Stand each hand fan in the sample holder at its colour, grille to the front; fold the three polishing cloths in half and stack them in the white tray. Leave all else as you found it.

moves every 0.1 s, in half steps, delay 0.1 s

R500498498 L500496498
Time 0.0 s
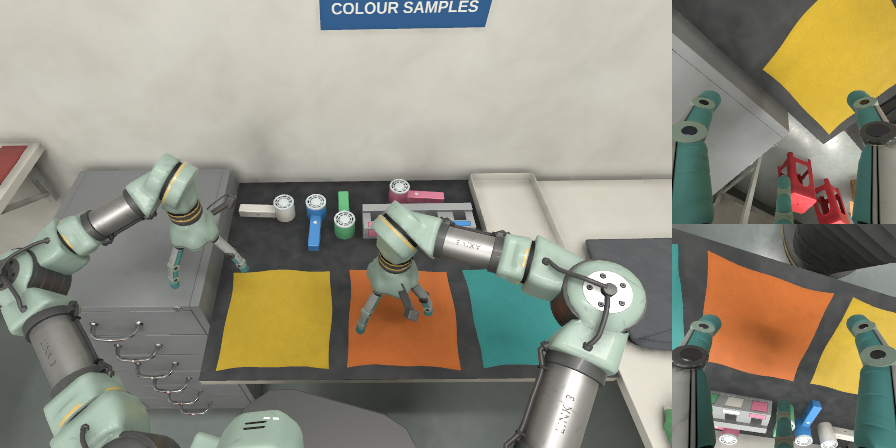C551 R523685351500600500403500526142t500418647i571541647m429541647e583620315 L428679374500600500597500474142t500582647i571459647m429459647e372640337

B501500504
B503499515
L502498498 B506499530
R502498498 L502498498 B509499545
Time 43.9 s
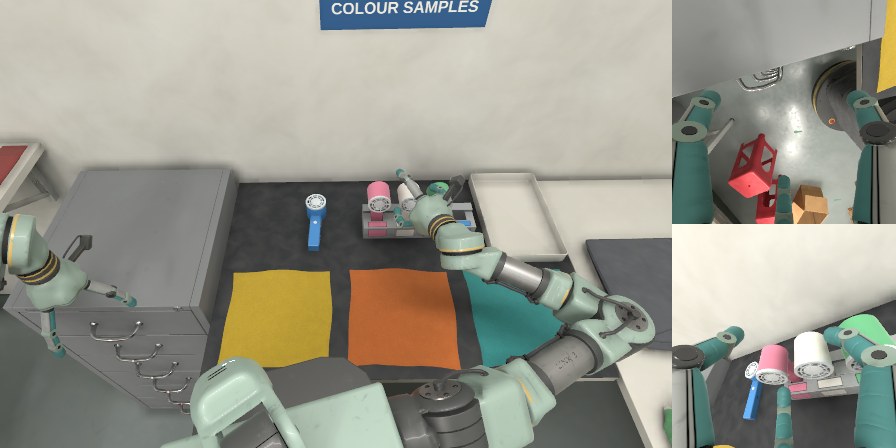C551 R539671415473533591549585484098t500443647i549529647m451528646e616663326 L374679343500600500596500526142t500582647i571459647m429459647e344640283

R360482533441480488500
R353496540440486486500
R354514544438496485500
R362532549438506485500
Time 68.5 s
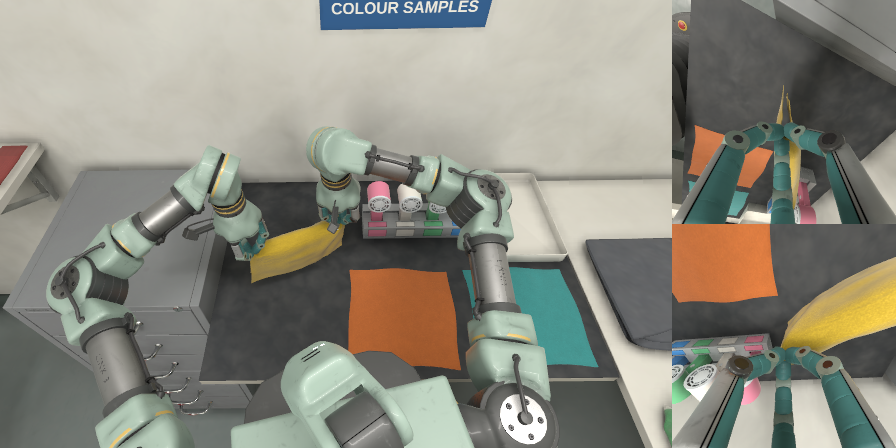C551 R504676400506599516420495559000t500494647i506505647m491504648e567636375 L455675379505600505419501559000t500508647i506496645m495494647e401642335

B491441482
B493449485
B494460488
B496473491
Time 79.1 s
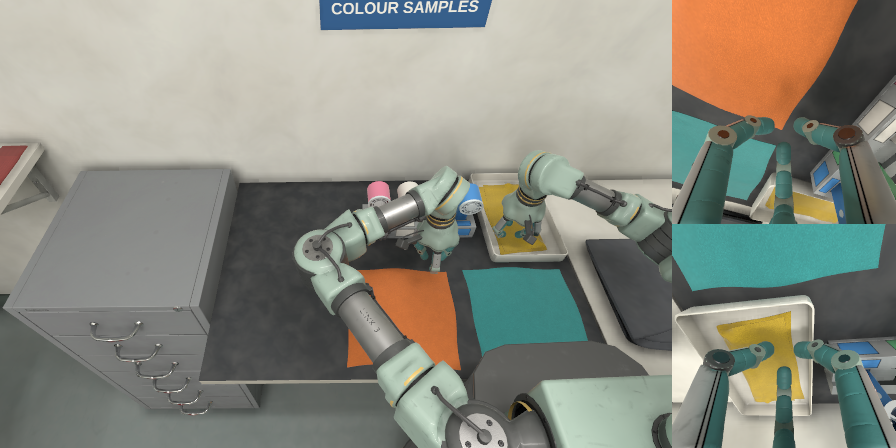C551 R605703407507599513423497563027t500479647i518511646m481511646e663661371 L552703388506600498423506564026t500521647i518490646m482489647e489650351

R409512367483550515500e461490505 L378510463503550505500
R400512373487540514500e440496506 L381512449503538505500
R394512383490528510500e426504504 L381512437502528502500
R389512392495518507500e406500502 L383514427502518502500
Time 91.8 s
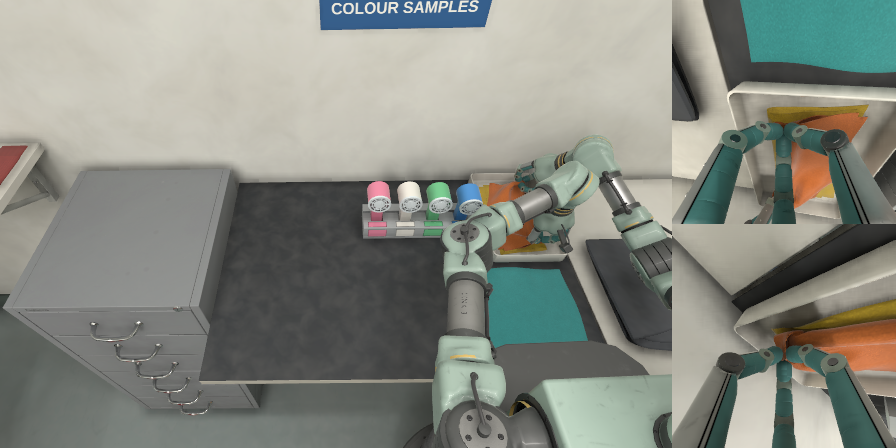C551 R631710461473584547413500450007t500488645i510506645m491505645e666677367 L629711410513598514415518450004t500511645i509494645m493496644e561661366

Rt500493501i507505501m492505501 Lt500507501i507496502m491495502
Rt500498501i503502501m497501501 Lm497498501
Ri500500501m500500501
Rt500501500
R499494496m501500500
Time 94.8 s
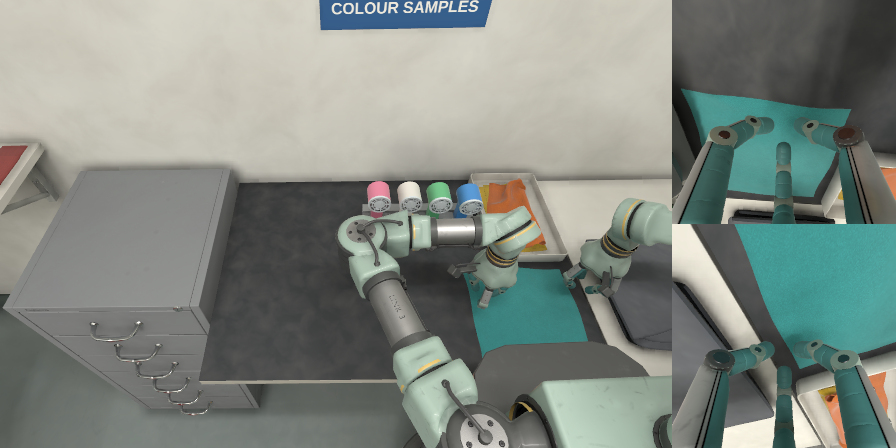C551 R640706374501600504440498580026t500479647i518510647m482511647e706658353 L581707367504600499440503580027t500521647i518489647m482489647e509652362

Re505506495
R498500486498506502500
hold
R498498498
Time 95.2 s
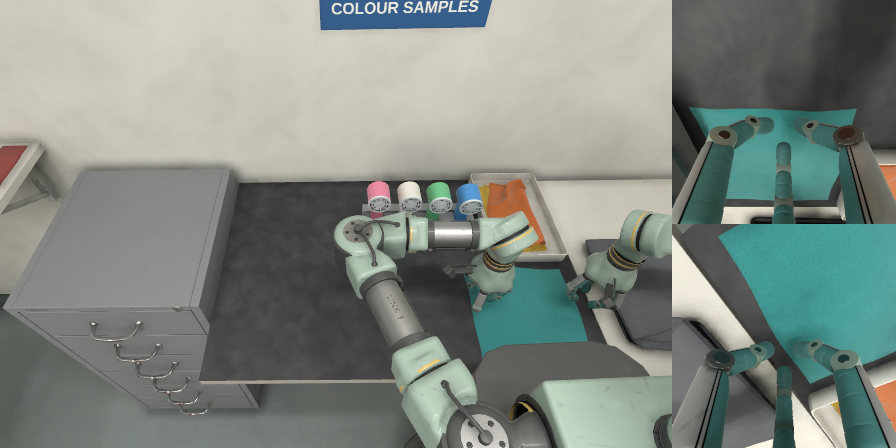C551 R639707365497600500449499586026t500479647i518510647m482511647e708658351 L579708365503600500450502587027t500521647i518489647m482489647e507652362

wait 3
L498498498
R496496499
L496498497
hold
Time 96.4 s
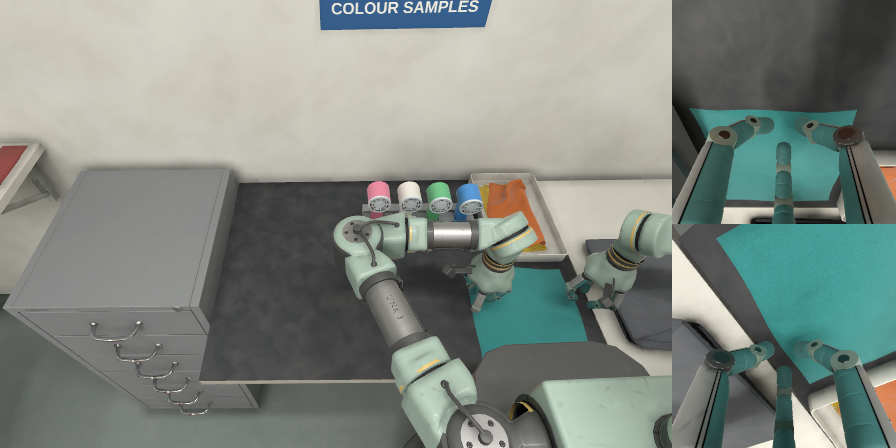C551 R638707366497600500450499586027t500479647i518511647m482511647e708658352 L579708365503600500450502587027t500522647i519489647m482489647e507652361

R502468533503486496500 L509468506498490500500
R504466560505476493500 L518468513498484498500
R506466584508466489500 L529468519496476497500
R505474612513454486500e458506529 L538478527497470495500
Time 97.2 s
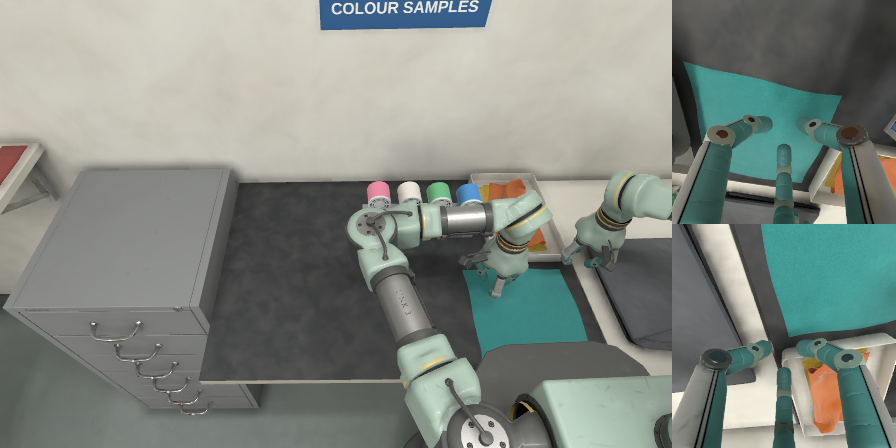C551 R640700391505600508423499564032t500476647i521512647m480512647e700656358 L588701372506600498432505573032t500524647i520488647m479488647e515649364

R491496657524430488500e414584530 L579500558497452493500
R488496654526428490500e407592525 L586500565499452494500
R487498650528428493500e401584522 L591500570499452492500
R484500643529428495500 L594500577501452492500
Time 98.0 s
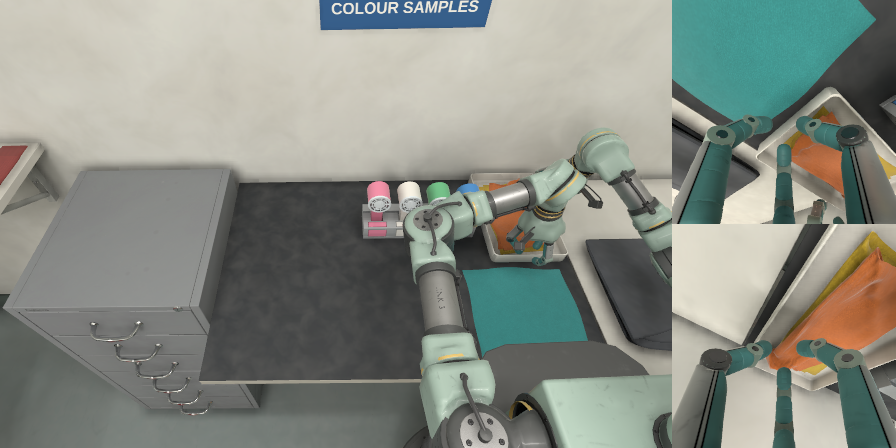C551 R636700441495593536401498490032t500476647i521512647m480512647e673675366 L616702395514599501405513527032t500524647i520488647m479488647e544653368

R483508597526442504500 L579512583505462493500
R486514571522456504500 L558516563505470495500
R488516547516470503500 L539520543505480497500
R491514527512482502500 L520518526502488498500
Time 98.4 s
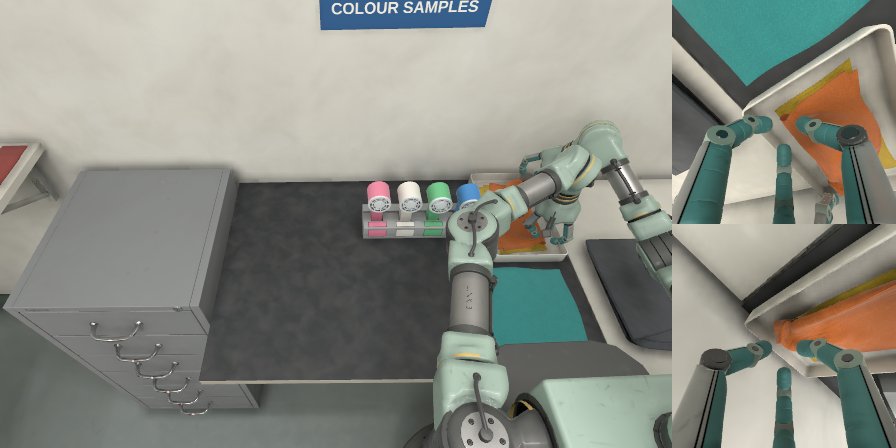C551 R633702458479588543410499456032t500476647i521512647m480512647e666671368 L631704409516599505401516505032t500524647i520488647m479488647e563653366

R494512511506492501500 L508514512
L502508502
R498502498
hold
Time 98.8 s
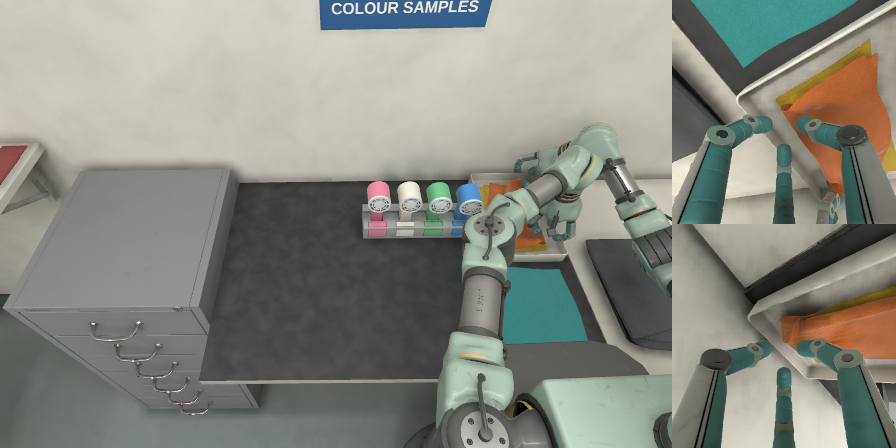C551 R632704462474586545414501449032t500476647i521512647m480512647e664670369 L634707413517598507401517500032t500524647i520488647m479488647e569654364

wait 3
R499496494
hold
R499496492 L495496495
hold
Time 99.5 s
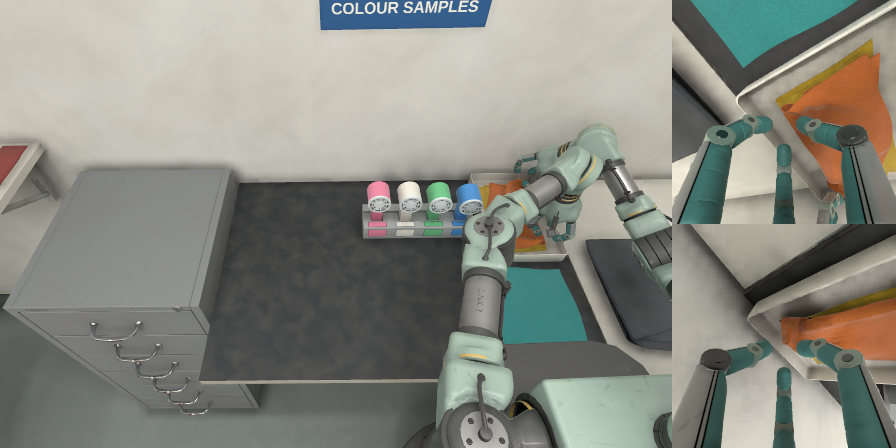C551 R632704462474586545414501449032t500476647i521512647m480512647e664671369 L634707413517598507401517500032t500524647i520488647m479488647e569654364

hold
hold
R498502498 L499504496
R498510498 L499510494
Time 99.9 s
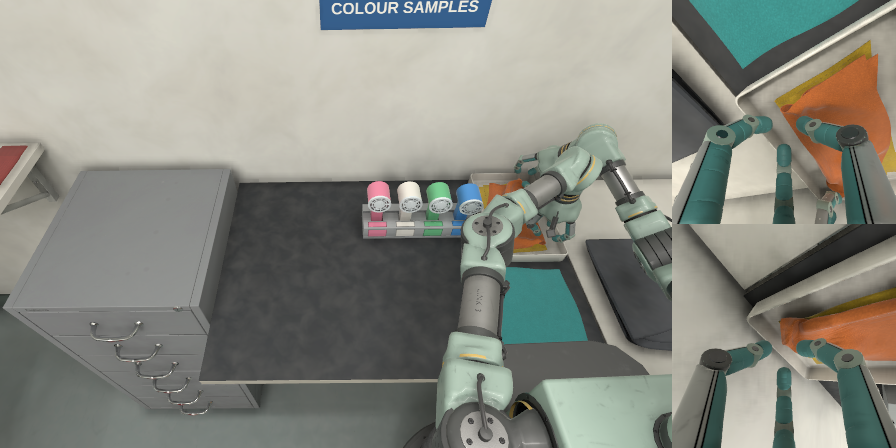C551 R632704461474586545414501449032t500476647i521512647m480512647e665671369 L633707413517598507401517500032t500524647i520488647m479488647e568654364

R496522499 L501520492502500498500
R494530499500500502500 L501528492
R494534499 L499530492
R496530497 L497528493
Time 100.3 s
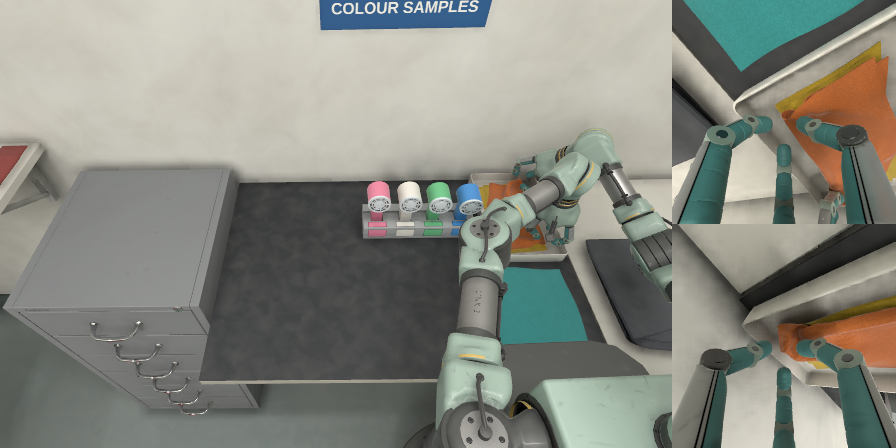C551 R632708462474586545414500449032t500476647i521512647m480512647e664672368 L634711412517598508401517500032t500524647i520488647m479488647e568656364

R497522495 L497520493
R499514496 L498514498
L498506498
R499500496
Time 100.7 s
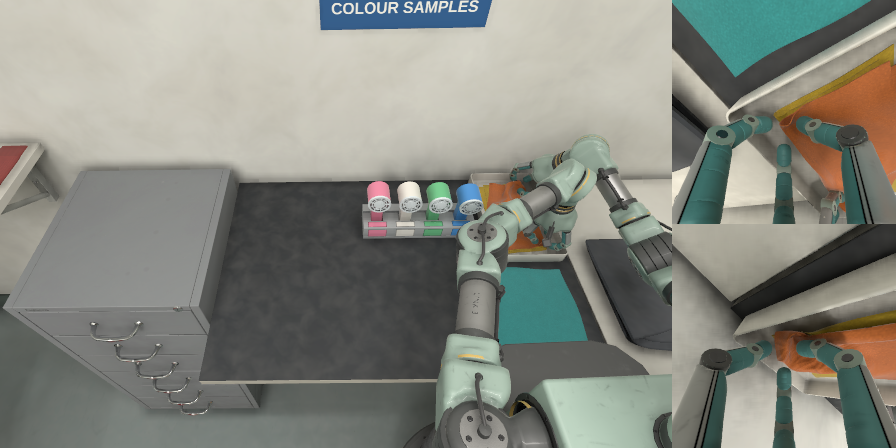C551 R632713462474585545414500449032t500476647i521512647m480512647e663674368 L634714412517598508402517500032t500524647i520488647m479488647e567659364

hold
hold
R499498496t500504500i496498500m504497500 Lt500495500i495503500m504502500
Rt500505500i495497500m505497500 L494498497t500494500m505503500
R499500496t500505500m505497500 Lt500494500i495503500
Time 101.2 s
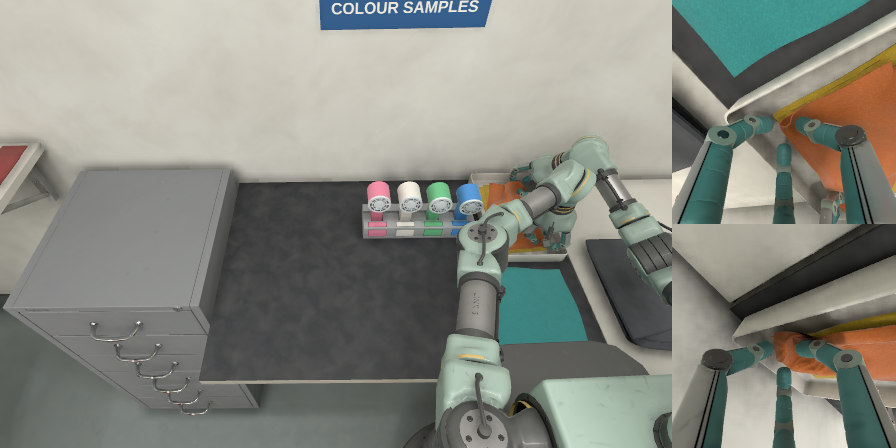C551 R632713462474585545414500449028t500478647i520512647m481511647e663674368 L634715412517598508402517500028t500522647i518489647m480489647e567660364

Rt500505500i495497500m505497500 L492498497t500494500i494503500m505503500
R497500495t500505500i495497500m505497500 L494498497t500494500i495503500m505503500
R497500495t500505500i495497500m505497500 L494498497t500494500i494503500m505503500
R497500495t500505500i495497500m506497500 L494500497t500494499i494503499m505503499
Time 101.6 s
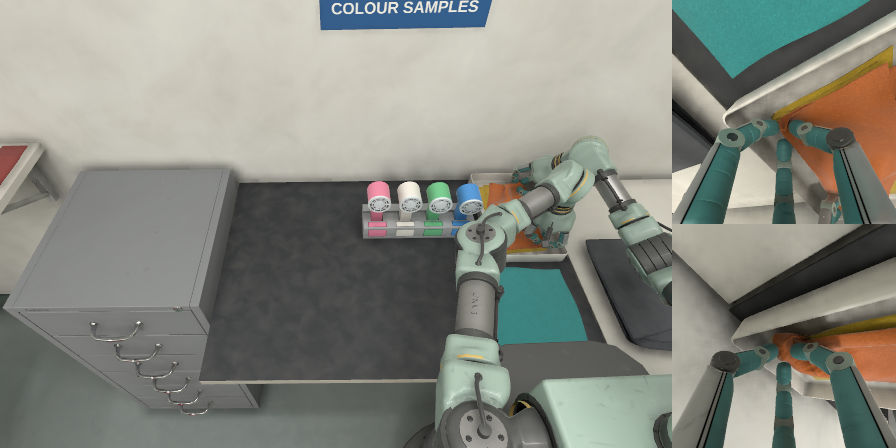C551 R632714462474586545414500449015t500485647i514508647m487507647e663675368 L633715412517598508402517500013t500514647i512493647m486492647e567660364

R499500496t500505500i495497500m506497500 Lt500494499i494503499m505503499
R498500498t500505500i495497499m506497499 L494500497t500494500i494504500m505503500
Rt500505500i494496499m506496499 Li495504499m504502500
R497498495t500505500i494497499m506497499 Lt500494500i494505499m505503500
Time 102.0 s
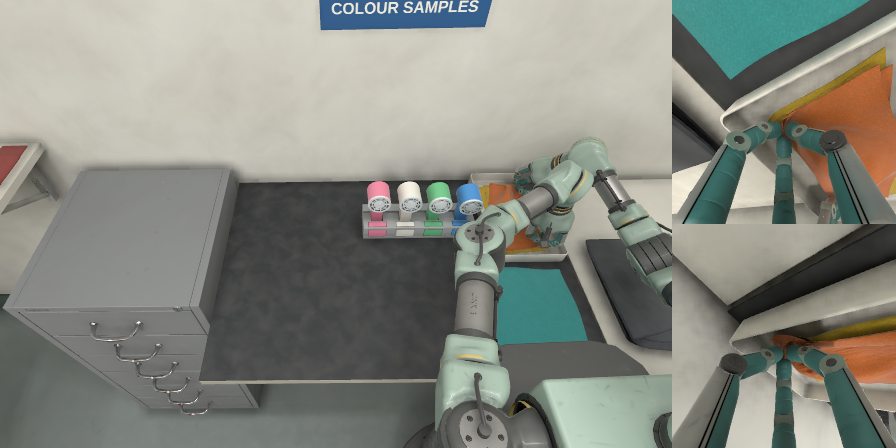C551 R632714462474586545414500449004t500490647i509505647m492504648e663675368 L633715412517598508402517500004t500510648i508494648m491495647e566660364

R497496495t500506499i494497499m507496498 L497498495t500498498i497503498m506503499
Rt500508499i493496499m505497498 Lt500498498m507504499
Rt500507497i492495496m509495495 Lm508505498
Rt500514492i483490489m518489488 Lt500493497i493505496m506504496
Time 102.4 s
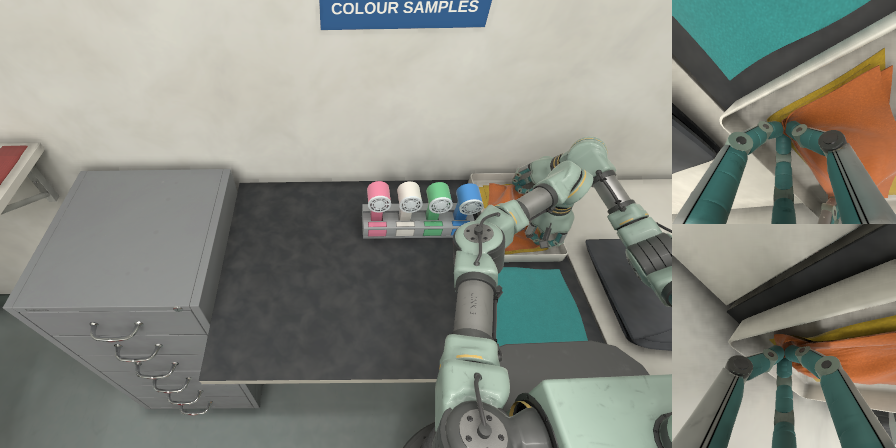C551 R632714462474586545414500449002t500492649i508505649m493505649e663675368 L633715412517598508402517500002t500511648i508495649m493496649e566660364

Rt500521487i475485481m526484481 Lt500487493i484509490m514509490
Rt500522486i474484480m528483479 Lt500480489i477514483m521513483
Rt500522487 Lt500479488i475515481m524515481
Li475515481
hold
R499494496 L497494495
R497490495 L497490495
R496482497 L495482495
R494474497 L491474492
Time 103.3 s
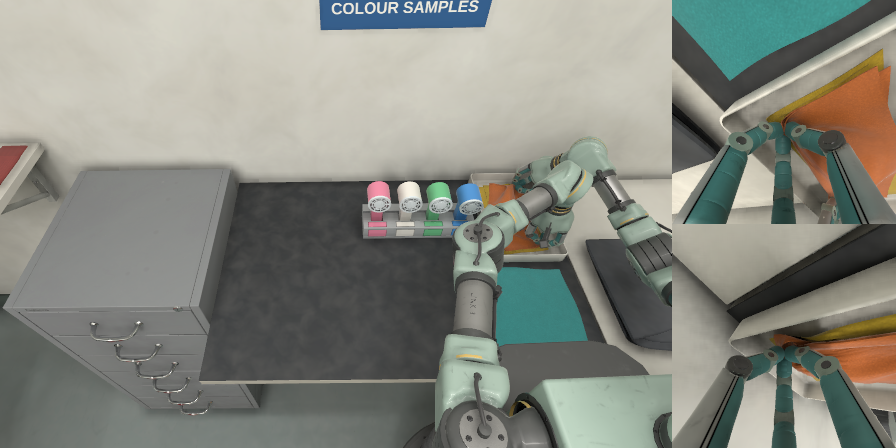C551 R632714462474586545414500449000t500492648i507505649m494504649e663675368 L633715412517598508402517500001t500509647i507495648m494495648e566660365

R492466499 L489466492
R492464499 L490462490
R492466499 L490464490
R494472497 L491472490
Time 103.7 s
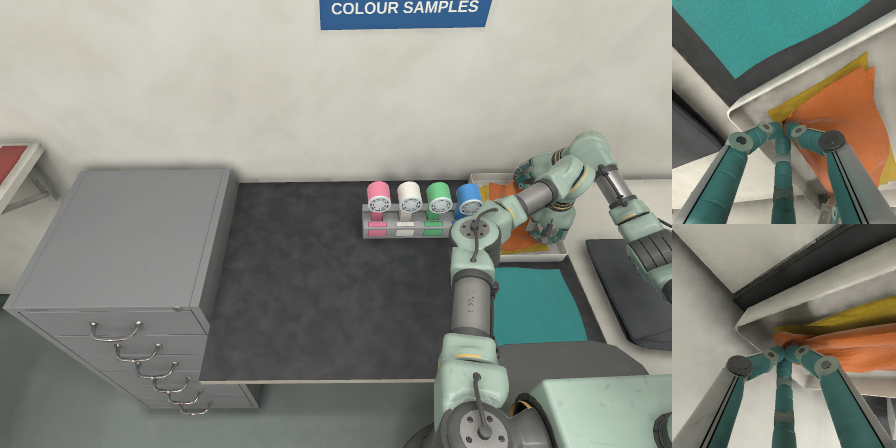C551 R631709463474586545414500449000t500492648i507505649m494504649e662673368 L631710411517598508402517500001t500509647i507495648m494495648e564658365

R496480497 L495480493
R496486497 L497488493
hold
hold
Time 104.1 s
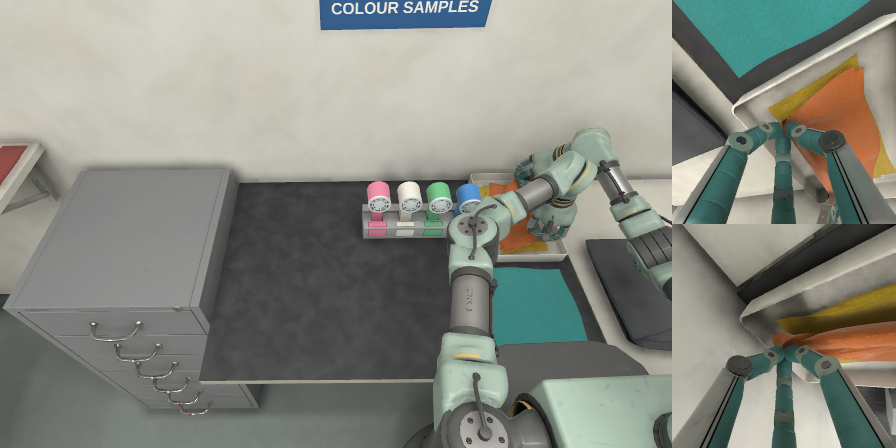C551 R630707463474586544414500449000t500492648i507505649m494504649e662671369 L631707411517598508402517500001t500509647i507495648m494495648e562656366

hold
hold
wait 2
R494494497 L495494495500500502500
R490492496502500502500 L489492494
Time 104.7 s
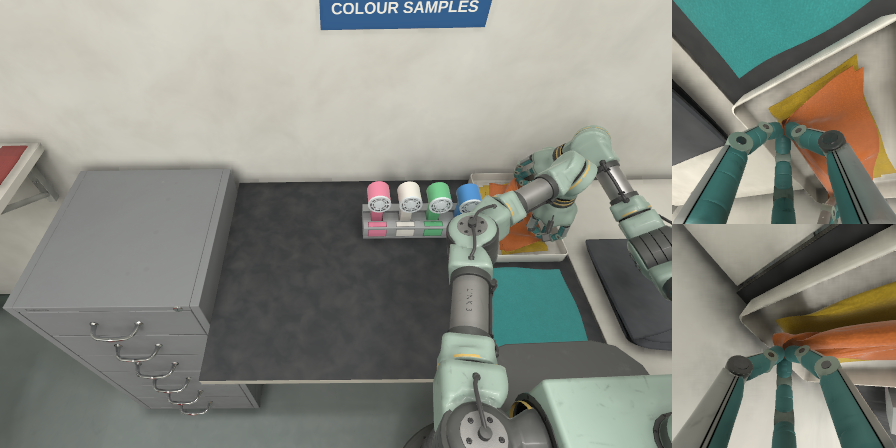C551 R630707463474586544414500449000t500492648i507505649m494504649e662671369 L631707411517598508402517500001t500509647i507495648m494495648e562656366

R481486495503500505500 L481484493501500506500
R473480491505500507500 L471480491503498509500
R461472489505500507500 L461470489506498513500
R453466490507500509500 L451466490507498515500e473480505
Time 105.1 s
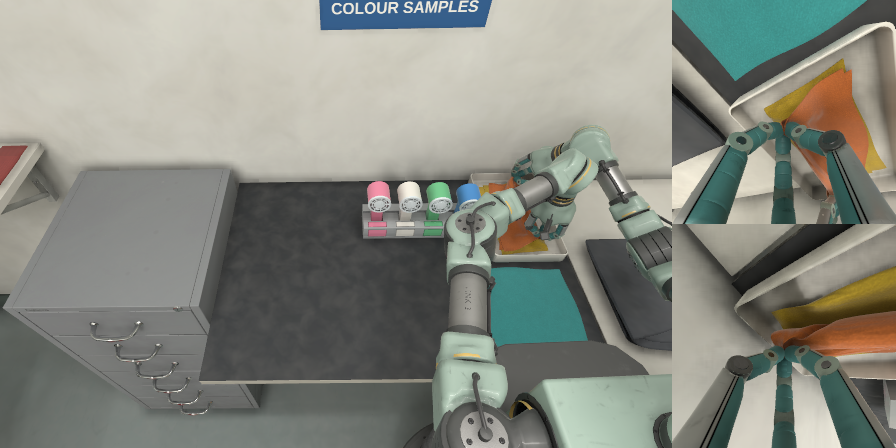C551 R627705462471584545414498449000t500492648i507505649m494504649e662671369 L627705411514599509401514500001t500509647i507495648m494495648e561654366

R447462489506498511500 L445460489509498518500e472470507
R443462488506498513500 L441458490509498520500e473468505
R443460488506498513500 L443456490509498520500e473460504
R443458488506498511500 L443452490507498517500
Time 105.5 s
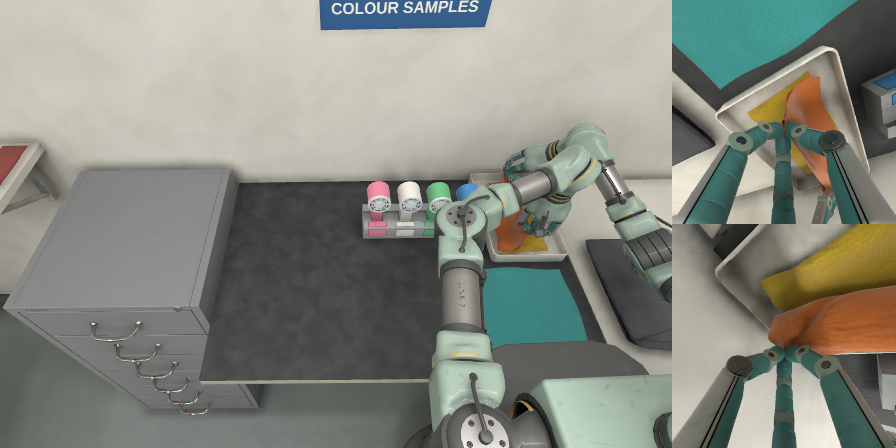C551 R619699461466581547415495448000t500492648i507505649m494504649e661672369 L619699410504599515400504500001t500509647i507495648m494495648e555649367

R445454491507498509500 L445450491506498515500
R447450491505498509500 L446448493506498515500
R450446494505500509500 L450446494504500513500
R454442494503500507500 L454442494504500511500
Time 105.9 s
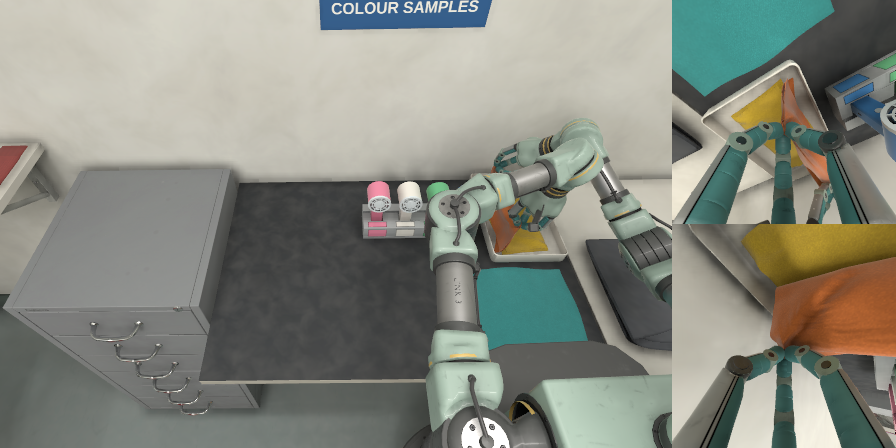C551 R610692460461578549416492447000t500492648i507505649m494504649e658672369 L610692409495598518400495499001t500509647i507495648m494495648e550642368

R460442495503500507500 L460440495503500509500
R466440496 L466440496
R476440496 L474440498
R480442497 L482442497500500502500
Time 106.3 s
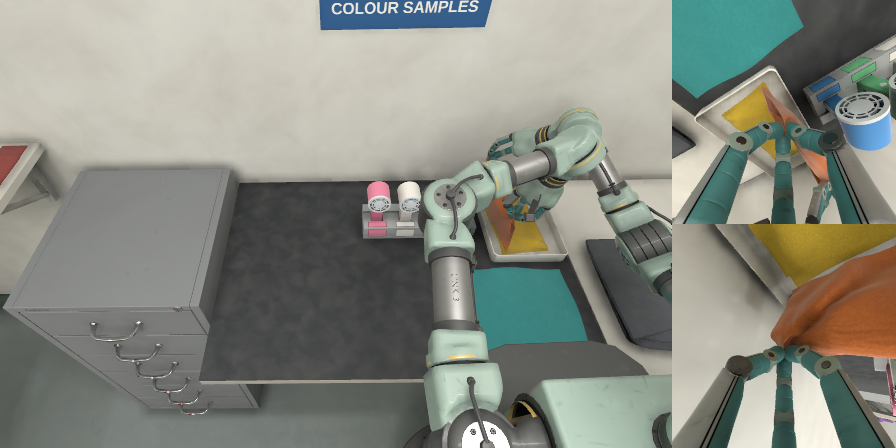C551 R604683460459576550416489447000t500492648i507505649m494504649e655667371 L603683409491598520400491499000t500509647i507495648m494495648e546634367

R487448496 L487448496500500502500
R489456496 L490454496
R494466497 L492466497
R496476497 L496476497
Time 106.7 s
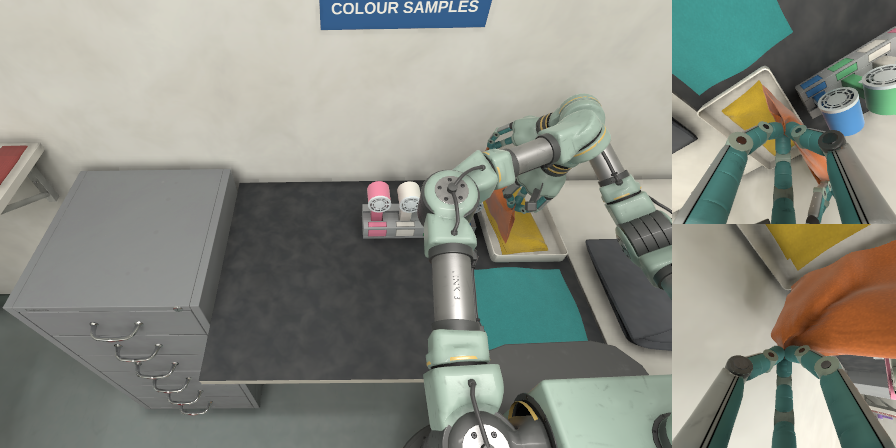C551 R602675460458576550416489447000t500492648i507505649m494504649e652661372 L601675409490597520401490499000t500509647i507495648m494495648e545628366

L496486497
hold
hold
R499496496
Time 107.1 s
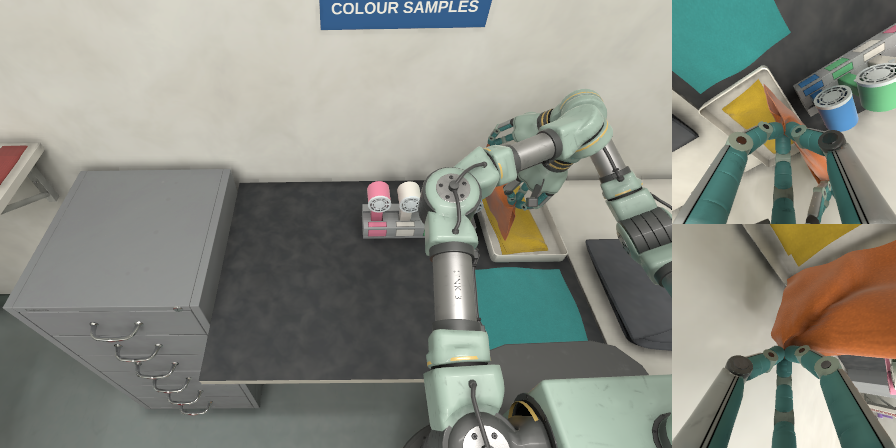C551 R601673460458576550416489447000t500492648i507505649m494504649e651659372 L601673409490597520401490499000t500509647i507495648m494495648e545626365

hold
hold
hold
hold
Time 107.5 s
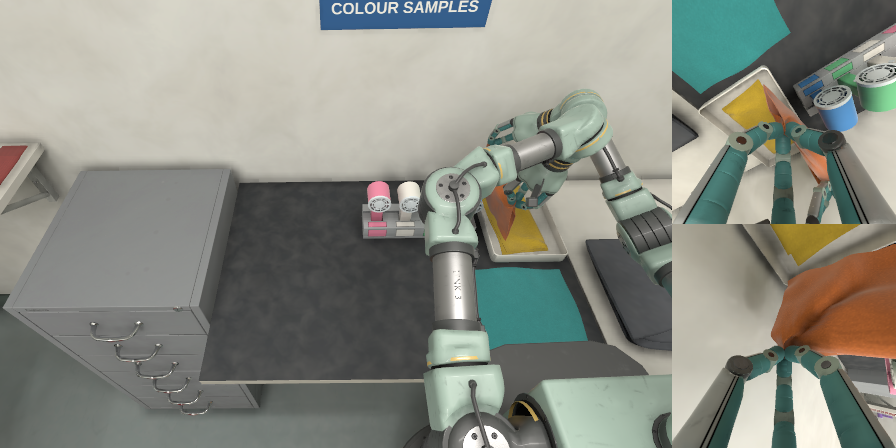C551 R601673460458576550416489447000t500492648i507505649m494504649e651659372 L601673409490597520401490499000t500509647i507495648m494495648e545626365

hold
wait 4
R496504497 L496504497
R492512497 L492512497
R486526498500498500500 L487528496
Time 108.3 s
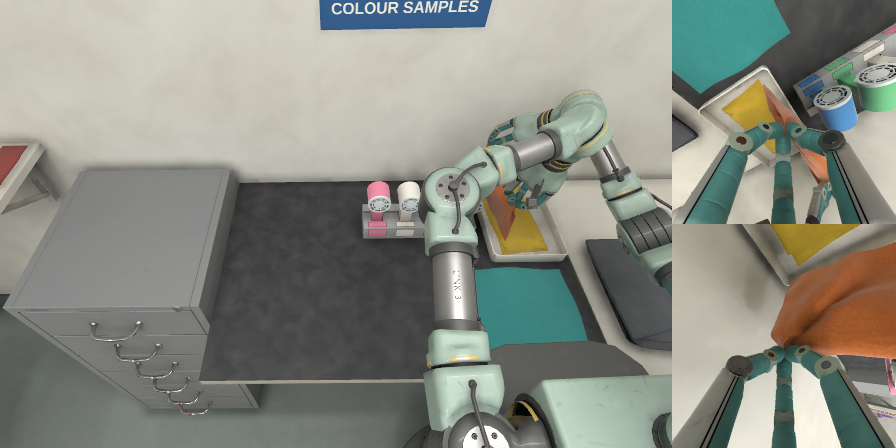C551 R601674460458576550416489447000t500492648i507505649m494504649e651659372 L601673409490597520401490499000t500509647i507495648m494495648e545626365

R482538499 L480540497
R484548499 L482550497
R490552498 L489552496500498498500
R506550499 L503548496501498496500
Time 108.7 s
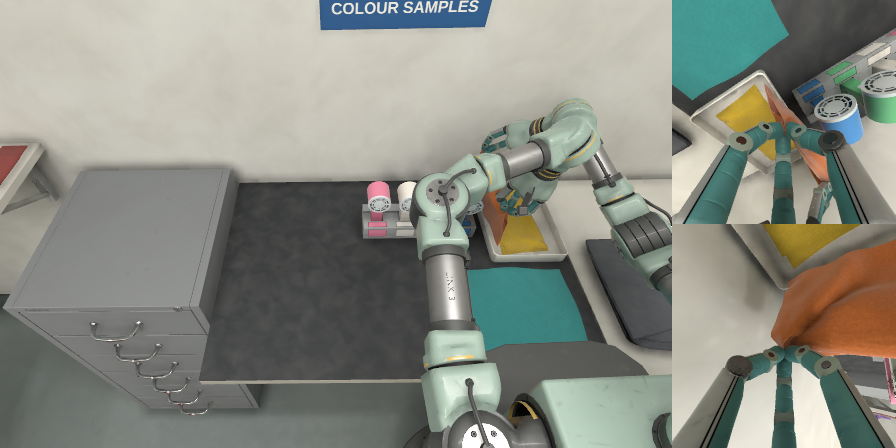C551 R599680460458576550417489446000t500492648i507505649m494504649e650662371 L598680409490597520401490499000t500509647i507495648m494495648e542630366

R521542497500500498500 L519544495499500494500
R537536498499502496500 L535536496497500491500
R547530498497502493500 L547532496498500489500
R555532499497502491500 L553532497498500487500
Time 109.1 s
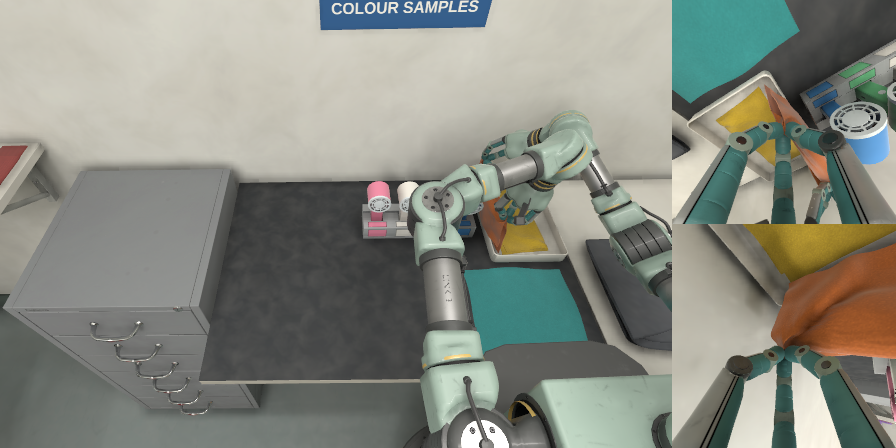C551 R602688460459577549416490446000t500492648i507505649m494504649e652667371 L601687409493598519400493498001t500509647i507495648m494495648e541636368

R557536500497502491500 L555536497496502487500
R557542500499502492500 L555542497496502487500
R555544499499502492500 L555546497496502487500
R557546500499502492500 L556548495496502487500
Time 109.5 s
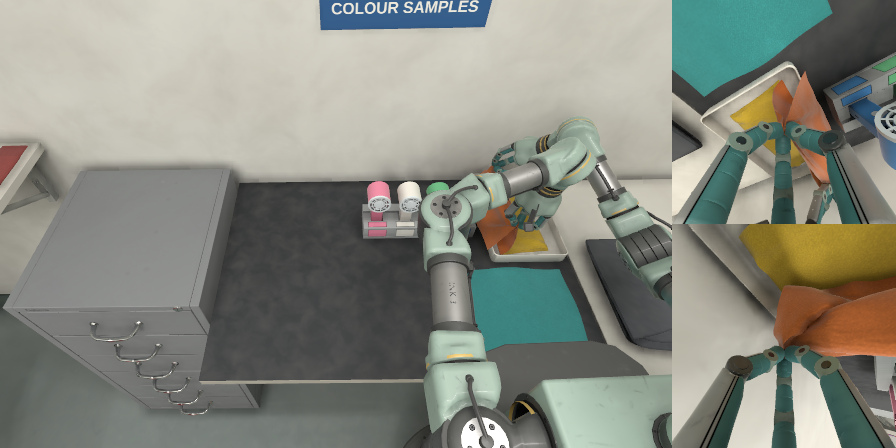C551 R611694461463579549415493447000t500492648i507505649m494504649e656670370 L610694409500598517400500499001t500509647i507495648m494495648e547642368

R555546499497502491500 L556548495496502487500
R555544499497502491500 L554546495496500487500
R551542499 L551544497498500487500
R549538498499502494500 L547540496498500487500
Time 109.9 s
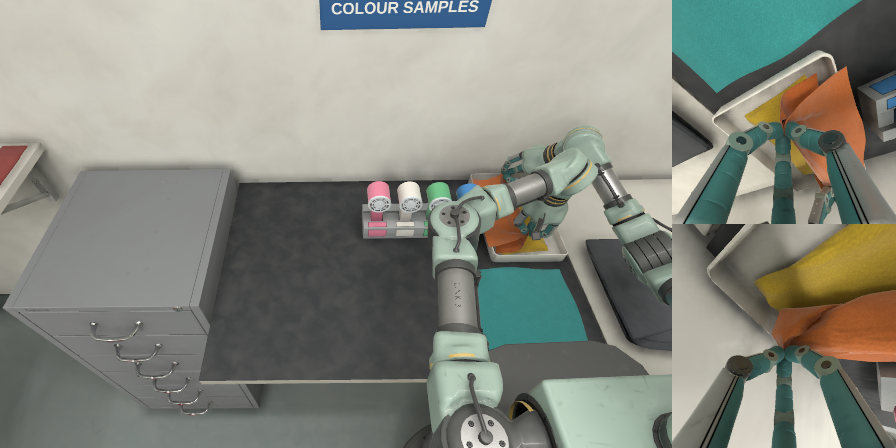C551 R620702461467581548415496448000t500492648i507505649m494504649e661674368 L619702409507599515400507499001t500509647i507495648m494495648e552650368

R545532500499502494500 L543534497498500489500
R537526498499502494500 L538528494497502491500
R529522499 L531522495497502493500
R521514497 L521516494499502494500
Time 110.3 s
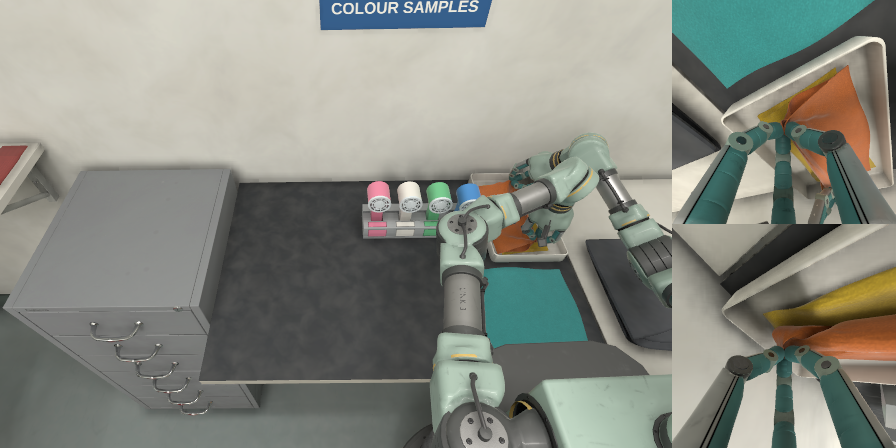C551 R627708461470583547414498449000t500492648i507505649m494504649e664676367 L626708409512598514401512500001t500509647i507495648m494495648e557656367

R514508498500502498500 L513510494
hold
hold
L501498496
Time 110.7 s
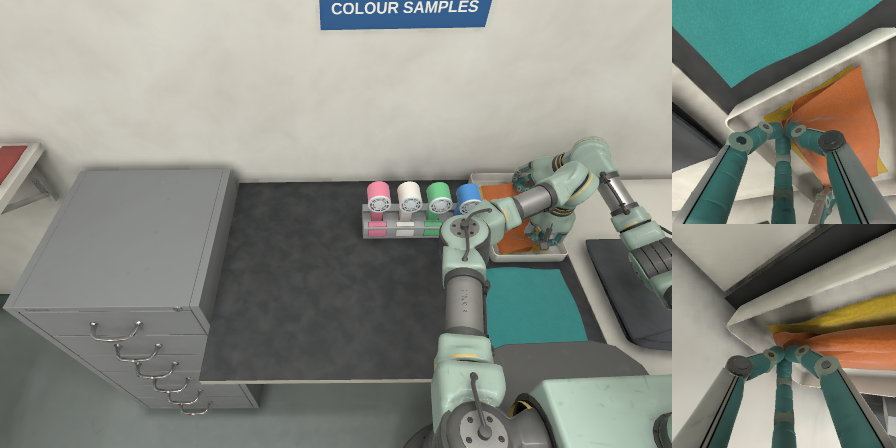C551 R630711461471583547414499449000t500492648i507505649m494504649e665677367 L629710409514598514401514500001t500509647i507495648m494495648e559658366

hold
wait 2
Rt500519489i477486483m524486482 Lt500483490i478513484m520513484
Rt500507494i490493491m510494491 Lt500494495i491506492m508506492
Rt500492498i505502497m494503497 Lt500507498i506497497m493497497
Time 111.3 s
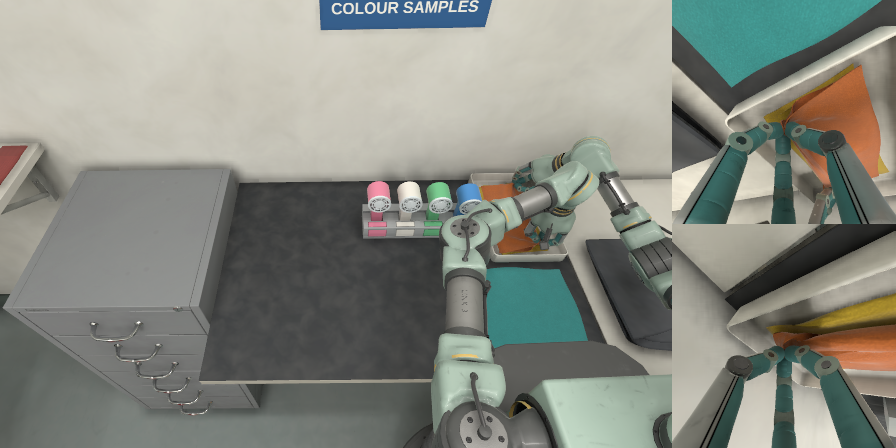C551 R630711461471583547414499449000t500492648i507505649m494504649e665677367 L629710409514598514401514500001t500509647i507495648m494495648e559658366

Rt500487498i511505498m488507498 Lt500512499i511494499m488494499
Rt500486500i512506500m487507500 L499496496t500512501i513493501m486493501
Rt500492501i508505501m491505501 Lt500507501i509496502m491495502
Rt500498500 Lt500501501i503499501m497498501
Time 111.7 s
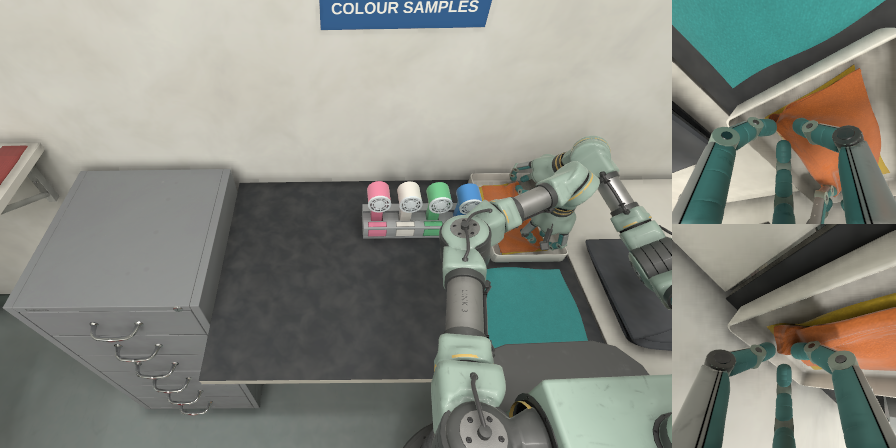C551 R630710461471583547414499449021t500480646i515509646m485509646e665677367 L629710409514598513401514500021t500520646i515491646m485491646e559658366

Rt500501500m499500500 Lt500499500
Lm500501500
L498494498
R499490496m501500500 L498490498
R499482496 L498482498
R499468496 L496470497
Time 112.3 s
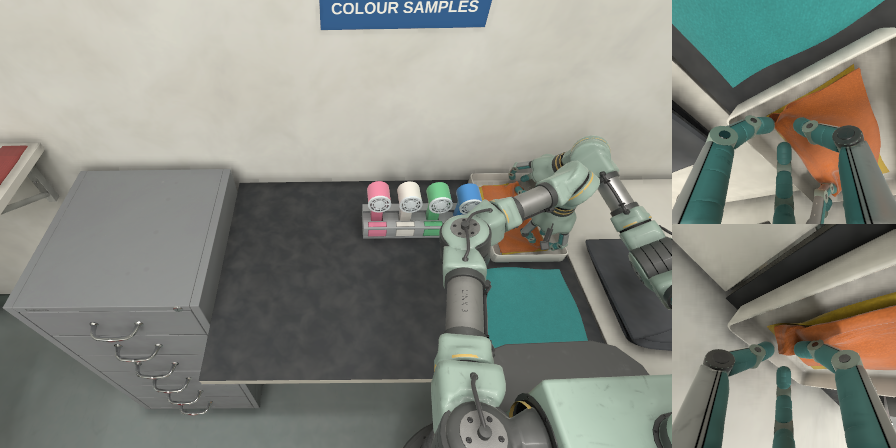C551 R630710461471583547414499449027t500479646i519511647m481510647e665677367 L629710409514598514401514500026t500521647i518490647m481490647e559658366

R499456496 L497456495
R500446488498504498500 L490448490500502500500
R502442476496512497500 L481444479498508500500
R507448457490524496500 L464450461498516502500
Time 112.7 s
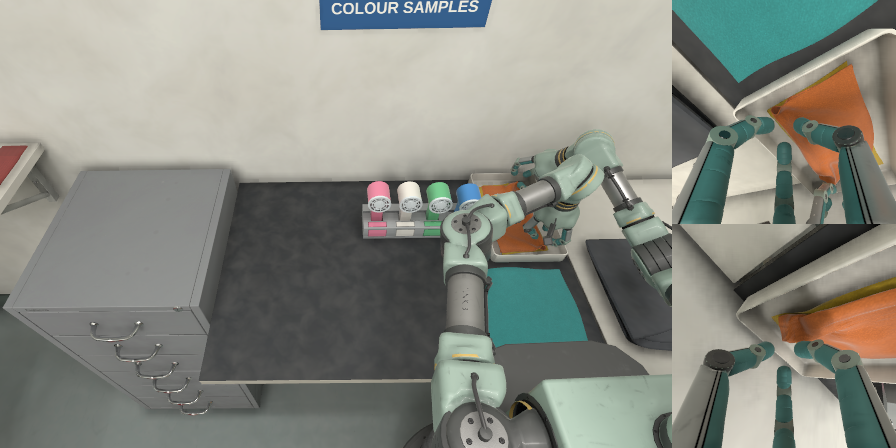C551 R630705461471583547414499450027t500479646i519511647m482511647e666675367 L629704409514598514401514500026t500521647i518490647m481490647e559654367

R513458435487538496500 L449460445497526504500e434490507
R519476412481550495500 L429476427495534505500
R523492388477564494500 L416492413495542505500
R526506373472570495500 L406506407495546505500
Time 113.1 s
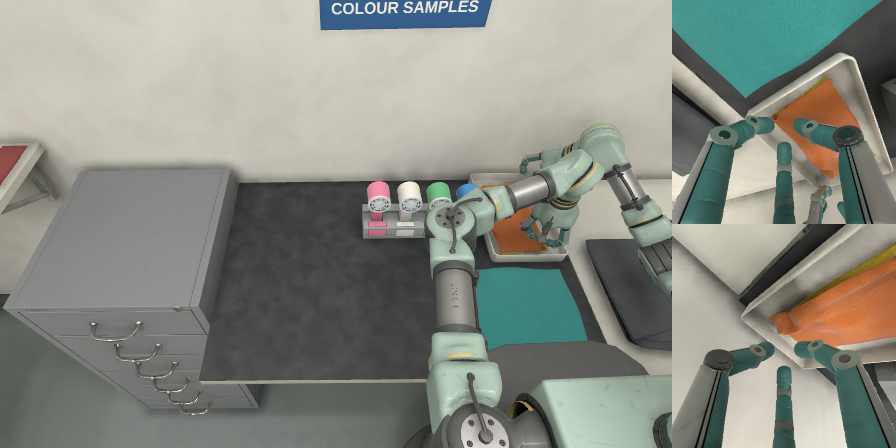C551 R632698452482587546406498466027t500479646i519511647m482510647e669675366 L622698401514598511402513512026t500521647i518490647m481490647e549651368

R525512364472574497500e562492484 L404514407495548507500
R526516360472572499500i499500500e580464485 L407518413495550507500
R525518354469572503500 L411518418494550509500
R524520346468572507500 L415520425497548508500
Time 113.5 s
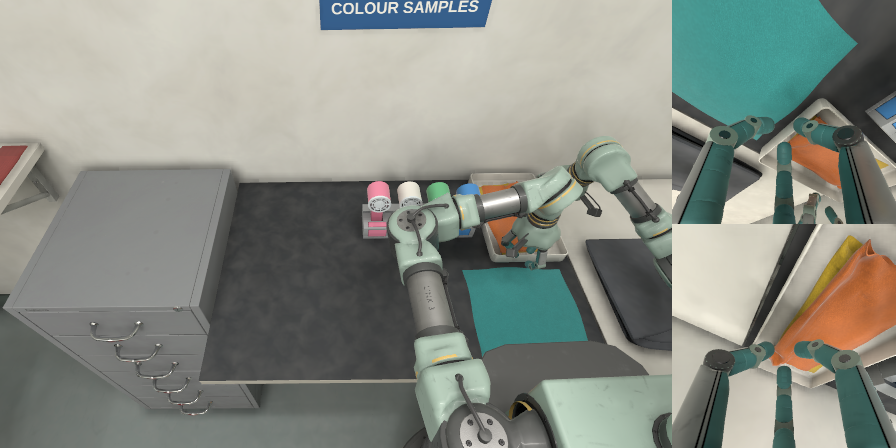C551 R636699431499593537400498505026t500479646i519511647m482510647e679676363 L607699387513599505408510537026t500521647i518490647m481490647e532653368

R519520341470572509500 L420518432499548508500
R515518338472572511500 L425518441499546508500
R510518337471570513500e568450473 L430516445499546508500
R507518341473568516500e558464471 L437516451501544508500
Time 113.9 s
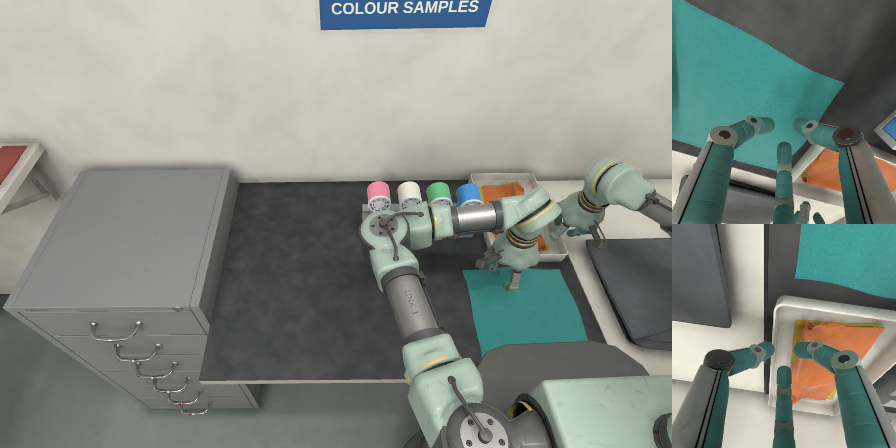C551 R640703407507597521410497543026t500479646i518511647m482510647e694665360 L593703375509600501421507561026t500521647i518490647m481490647e519653365

R500516344477564516500e552476470 L447514456501542508500
R499514354479560515500e545482471 L454514462501538506500
R496512371484552513500 L463512467501534506500
R496510396486542512500 L470508475501528504500
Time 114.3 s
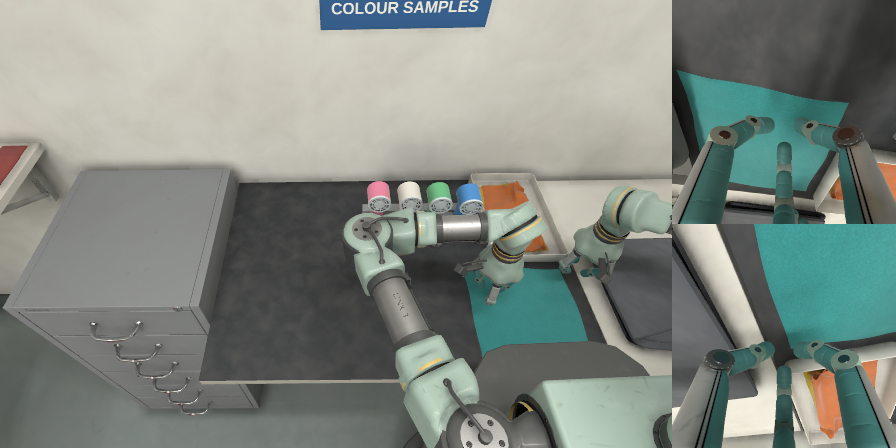C551 R640706384504600509429497570026t500479646i518511647m482510647e703660355 L585705369505600499435504576026t500521647i518490647m481490647e511652363

R495506424490530510500 L479506482501520504500
R494502450493518507500 L488502488502512502500
R496500473 L493500493
R498498487498504502500 L497498495500502500500
